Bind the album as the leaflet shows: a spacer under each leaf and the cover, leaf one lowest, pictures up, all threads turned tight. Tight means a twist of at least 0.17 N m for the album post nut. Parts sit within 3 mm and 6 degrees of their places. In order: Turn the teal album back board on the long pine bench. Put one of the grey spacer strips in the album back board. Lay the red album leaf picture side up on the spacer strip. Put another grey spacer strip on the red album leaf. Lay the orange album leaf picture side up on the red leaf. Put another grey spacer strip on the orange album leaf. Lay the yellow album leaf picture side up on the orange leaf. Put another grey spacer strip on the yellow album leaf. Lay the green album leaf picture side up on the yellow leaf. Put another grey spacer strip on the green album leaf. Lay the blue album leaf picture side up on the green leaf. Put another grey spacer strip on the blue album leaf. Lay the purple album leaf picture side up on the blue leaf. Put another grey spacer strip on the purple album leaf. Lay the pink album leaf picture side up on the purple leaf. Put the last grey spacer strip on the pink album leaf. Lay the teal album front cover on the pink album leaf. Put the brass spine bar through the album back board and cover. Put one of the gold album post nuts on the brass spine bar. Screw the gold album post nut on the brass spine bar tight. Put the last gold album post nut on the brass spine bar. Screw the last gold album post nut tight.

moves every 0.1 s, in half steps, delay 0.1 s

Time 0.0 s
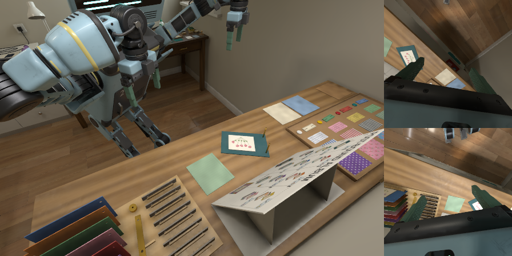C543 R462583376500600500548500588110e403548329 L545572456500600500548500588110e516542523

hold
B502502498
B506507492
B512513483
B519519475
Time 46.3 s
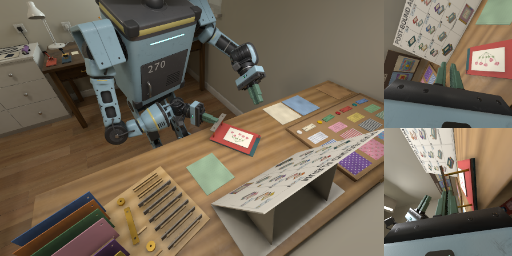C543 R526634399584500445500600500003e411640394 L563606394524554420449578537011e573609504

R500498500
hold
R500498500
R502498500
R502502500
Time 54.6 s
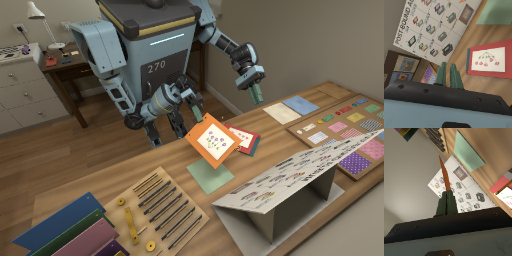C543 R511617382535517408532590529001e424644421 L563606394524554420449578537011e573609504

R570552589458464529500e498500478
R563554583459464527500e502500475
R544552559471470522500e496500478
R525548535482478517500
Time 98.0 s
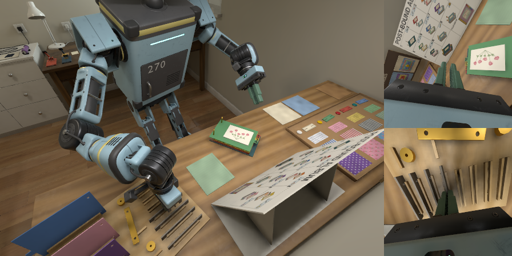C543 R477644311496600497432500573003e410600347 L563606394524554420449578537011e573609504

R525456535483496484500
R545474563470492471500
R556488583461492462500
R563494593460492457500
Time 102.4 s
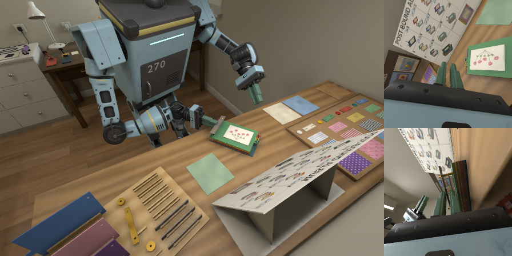C543 R525639399585499447501600499009e409641394 L563606394524554420449577537011e573609504

hold
R497500503
R473500515
R448496522501504498500
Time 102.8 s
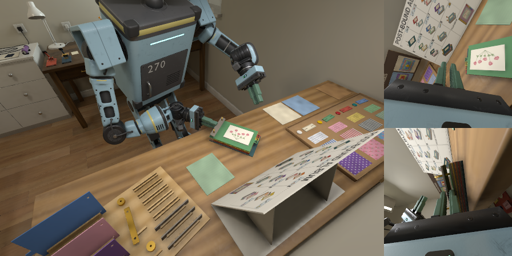C543 R523639400585500447500600499008e407641395 L563606394524554420449578537011e573609504

R434482494513520486500
R431468456522536474500e468504527
R433462422529546468500e479504522
R433464401532552465508e489504521
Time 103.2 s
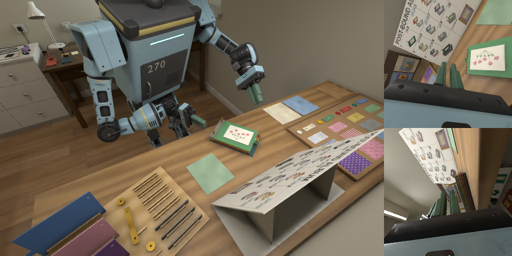C543 R508633392570496429518598512008e399641400 L563606394524554419449578537011e573609504

R433466393532554465500e500506523
R432470396530556463500e508506525
R429474401527558462500e517508525
R424476406525558461500e522508521
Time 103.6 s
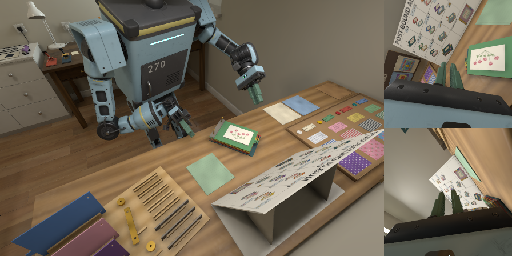C543 R492627370534501406550584519016e400643405 L563606394524554419449578537011e573609504

R421480409523558459500e525506516
R419482409520558458500e530504511
R415484410516556457500e530504505
R412486413509556456500e530504505
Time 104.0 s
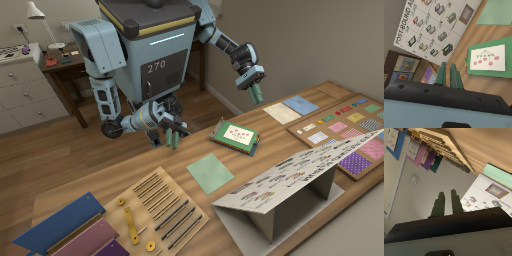C543 R474623350494511401579562502016e405644407 L563606394524554420449578537011e573609504

R410488416505556455500e538506519
R408492416501558454500
R407496419494558454500e547500498
R409496420492556454500e557496498
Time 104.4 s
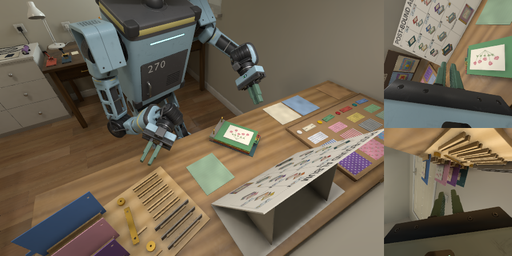C543 R454621332458519411588532465016e413644408 L563606394524554420449578537011e573609504

R408500423491556457500
R411504428491554459500
R426512438495546464500e555486472
R444516452499534473500e551488483
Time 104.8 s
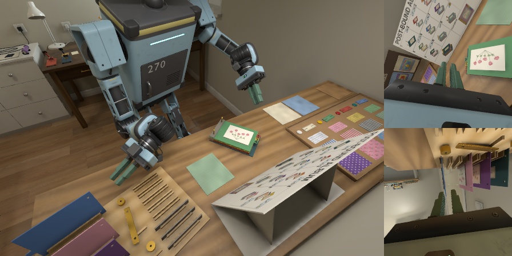C543 R435623316434531432573504431016e425642403 L563606394524554420449578537011e573609504

R471510474500516485500
R492502492500504494500
hold
hold
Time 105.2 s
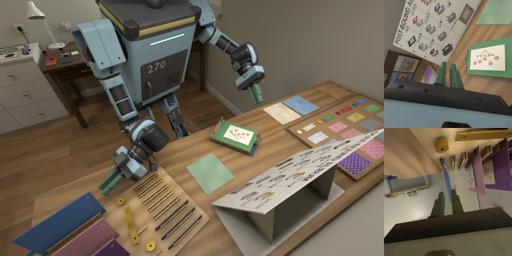C543 R431624313431536437567500426016e428641402 L563606394524554420449578537011e573609504

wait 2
R491506490
R480512480
R473514476
R476514477
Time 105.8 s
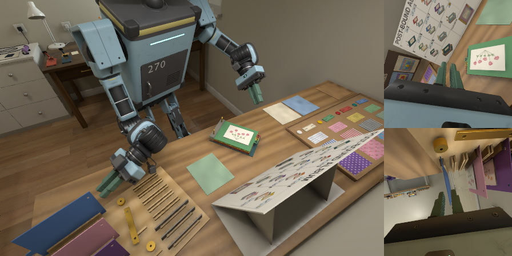C543 R428626311431536437567500426016e426641401 L563606394524554420449578537011e573609504

R484510486
R492504494500500500484
hold
R500500498
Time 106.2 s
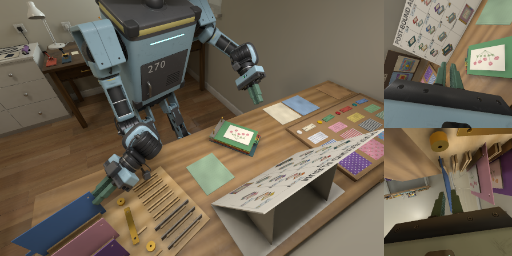C543 R425627308431536437567500426002e425641400 L563606394524554420449578537011e573609504

hold
R500496500
R502472501
R508448508500496502500
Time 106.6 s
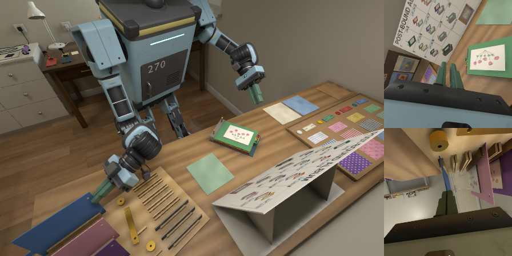C543 R425627308431536437567500426001e425641399 L563606394524554420449578537011e573609504

R533438531507484502500
R558440557516468504500
R579450575521454511500e538502550
R591464580523446517500e536504559
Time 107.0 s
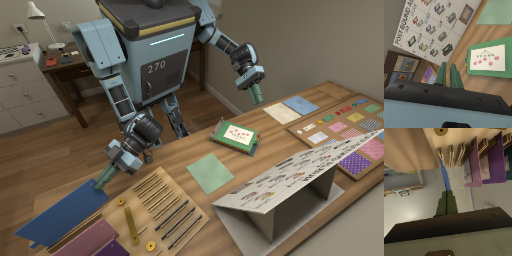C543 R434613316442540429579507439001e432641404 L563606394524554420449578537011e573609504

R598474578522442523500
R604482576518440530500
R606488576513440536500
R608494574510440541500e498502523
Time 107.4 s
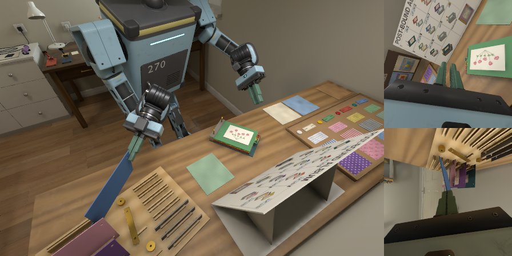C543 R456608334469545416593531482001e435641414 L563606394524554420449578537011e573609504

R610500575505442544500e492502517
R608506575497444546500e489504515
R603510579492446548500e487506514
R600516584487448547500e484506510
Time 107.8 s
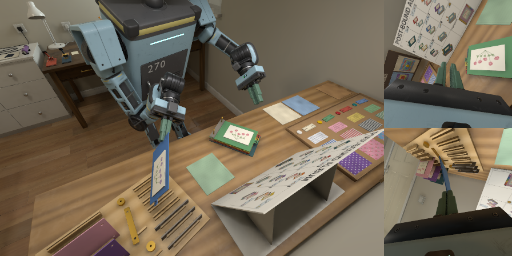C543 R480607350494540409577560521001e433642417 L563606394524554420449577537011e573609504

R597522587482450544500e481504507
R595528587476452543500e478506502
R589534591471456539500e477506498
R584540594467456533500e476504494
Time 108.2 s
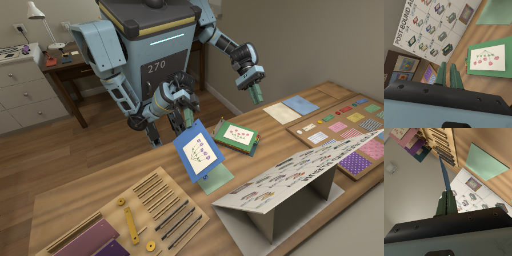C543 R501612370517528405542585532001e430643418 L563606394524554420449578537011e573609504

R580546595464456528500e476504488
R576550594463458524500e481502484
R573556593462458522500e487502481
R566560586464458520500e490500476
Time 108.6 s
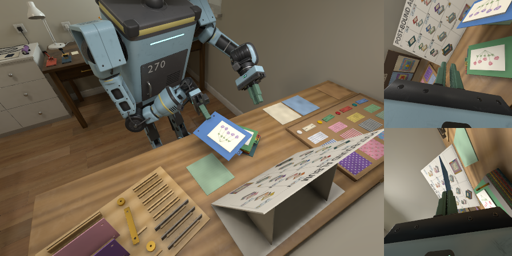C543 R519621391543508410515598516001e426644416 L563606394524554420449578537011e573609504

R547562564471464518500
R528552538483474515500
R513536517492486510500
R503516503
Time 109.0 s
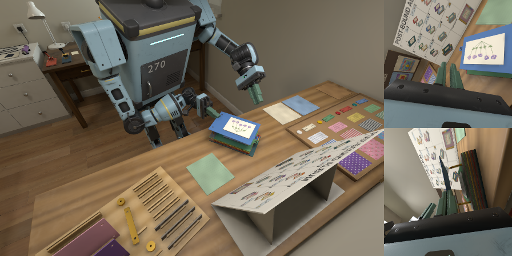C543 R528632403563500422501600500001e424644412 L563606394524554420449578537011e573609504

hold
hold
R500500500
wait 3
R500502500
R500506500
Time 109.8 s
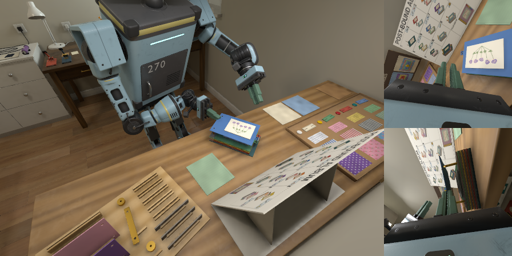C543 R528633403563500423500600500001e424644412 L563606394524554420449578537011e573609504

R500508500
R500510500
R500510500
R500510500
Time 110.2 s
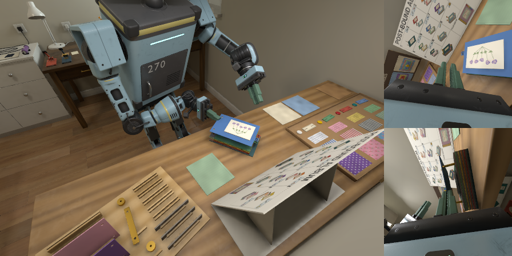C543 R528635403563500423500600500001e424644412 L563606394524554420449578537011e573609504

R498510500
hold
R500500500
R500498500
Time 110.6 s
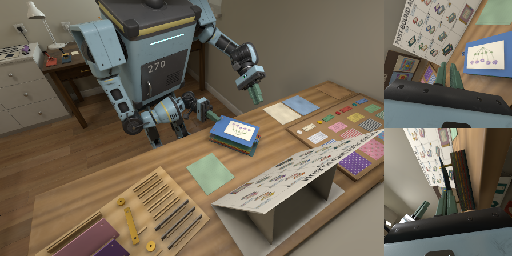C543 R528636404563500423500600500001e424644412 L563606394524554420449578537011e573609504

R500498500500500500500
hold
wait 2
R500502500
R500506500
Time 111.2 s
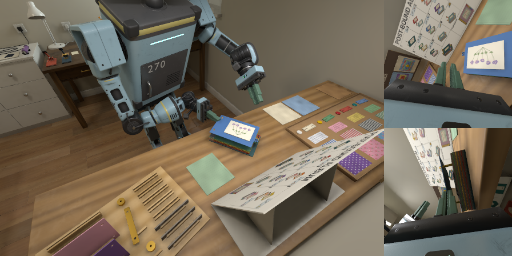C543 R528636404563500423500600500001e424644412 L563606394524554420449578537011e573609504

R500510500
R500512500500500500510
R500506500500500500507
hold
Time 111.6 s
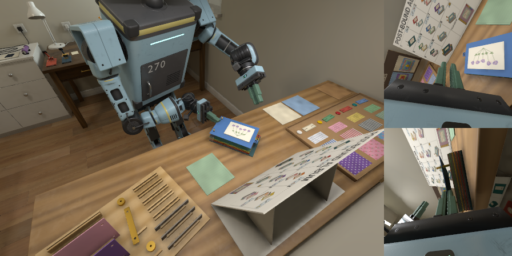C543 R528638404564500423500600500006e423644412 L563606394524554420449578537011e573609504

hold
R494500501
R473500515
R450498521502498501500
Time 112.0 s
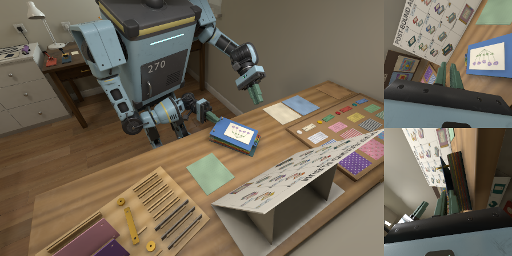C543 R525638405563500423500600500006e421644413 L563606394524554420449578537011e573609504

R447490487511490510500
R455484439519482518500e432492435
R471484404521480519500e441480406
R481486387521480519510e452470395
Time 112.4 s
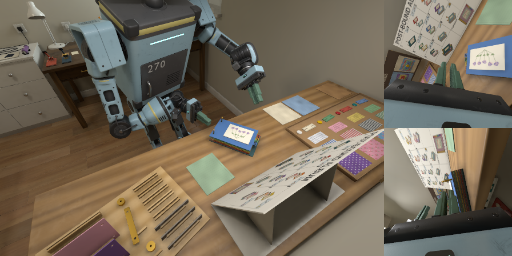C543 R516636394571516431489599511006e407642401 L563606394524554419449578537011e573609504

R484488382522484523500e462462394
R480492381523490527500e474452397
R474496383524496531500e481446404
R470502382525502535500e489442410
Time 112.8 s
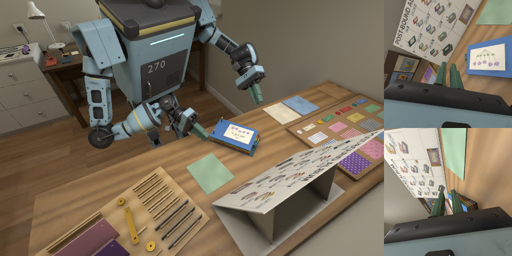C543 R511634367570541442468591526016e401632378 L563606394524554419449578537011e573609504

R465504381528506538500
R459504382531508542500
R456504385534510543500
R453502388536510544500
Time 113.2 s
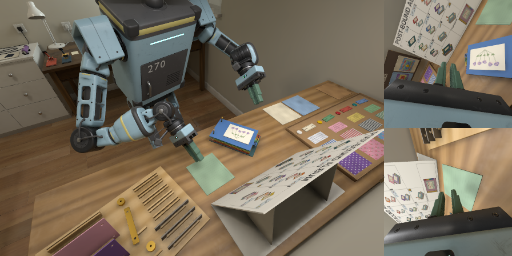C543 R502634341550572452446570547016e401619361 L563606394524554420449578537011e573609504

R449498391539510546500
R445494392538510544500
R446492400537510540500
R446492409539508538500
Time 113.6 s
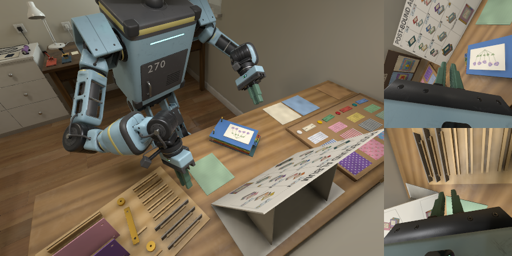C543 R490634317519595474433532567016e409605351 L563606394524554420449578537011e573609504

R454506427536506534500
R463524445531506531500
R476526469520504522500
R491512488
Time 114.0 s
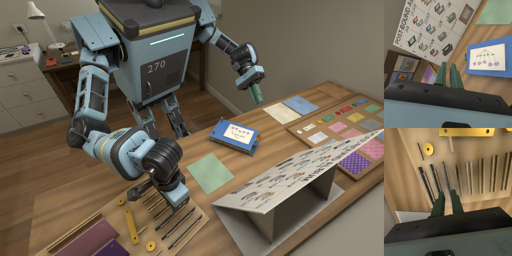C543 R482637305497600497432500573016e420597347 L563606394524554420449577537011e573609504

hold
hold
hold
hold
hold
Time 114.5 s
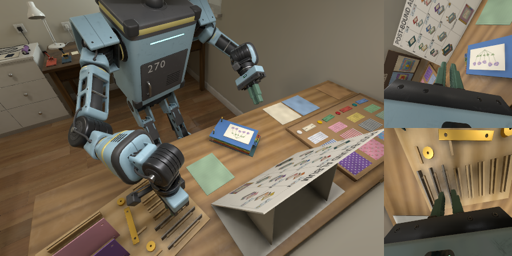C543 R482637305496600496432500573016e420597347 L563606394524554420449578537011e573609504

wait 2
R500516500
R498530500
R498536500
R500532498
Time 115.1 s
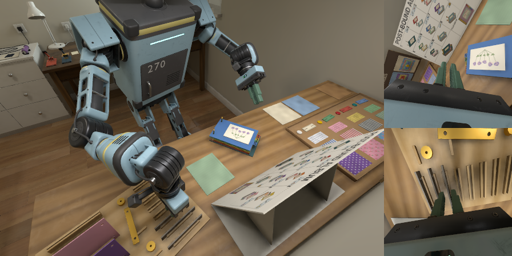C543 R482641305496600496432500573016e419599348 L563606394524554420449578537011e573609504

R500522500
R502510500500500500484
hold
hold
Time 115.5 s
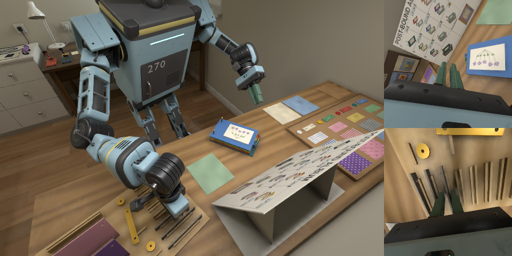C543 R482646305496600496432500573005e420600348 L563606394524554420449578537011e573609504

hold
R500494500
R500474502
R506454509497500497500
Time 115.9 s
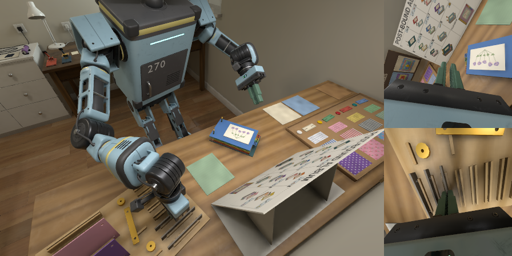C543 R482644305496600496432500573003e419599348 L563606394524554420449578537011e573609504

R521458532484498487500
R535472557474496478500
R544484575467494469500
R552492588461492462500
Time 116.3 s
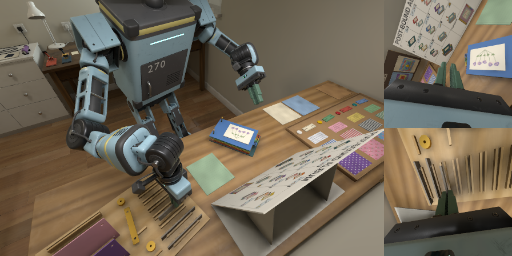C543 R488636313509598482432519570003e412604350 L563606394524554420449578537011e573609504

R556498599461492460500
R555496603462492458500
R554492604464490458500
R550488605467488459500
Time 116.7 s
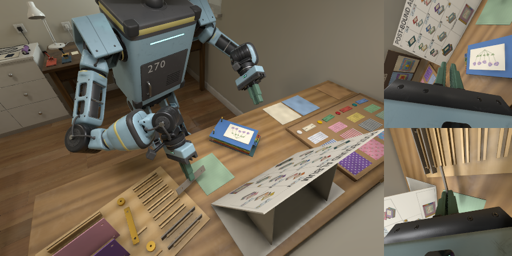C543 R500635335539581456440559555003e404615358 L563606394524554420449578537011e573609504

R548486605469488458500
R548484607471488458500
R546482606471488460500
R544482606474488461500
